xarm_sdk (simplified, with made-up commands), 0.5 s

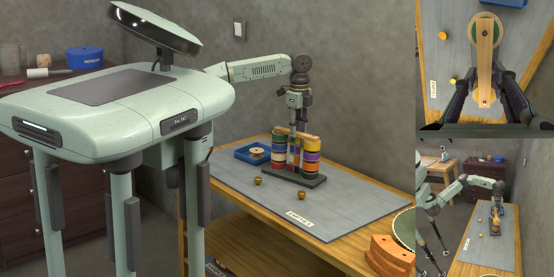R 752 -58 188, 0 0 -100, 100 -3 0, 32. Base. Camera -832 -916 866, 73 58 -37, 62 -79 0
arm.set_servo_cartesian([751.8, -57.9, 187.8, 180.0, 0.2, 88.1])
arm.set_gripper_position(227)
base.move(0.0, 0.0, 0.0)

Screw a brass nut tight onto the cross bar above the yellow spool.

arm.set_servo_cartesian([751.8, -57.8, 194.8, 180.0, 0.2, 88.1])
arm.set_gripper_position(298)
base.move(0.2, -0.1, 0.0)
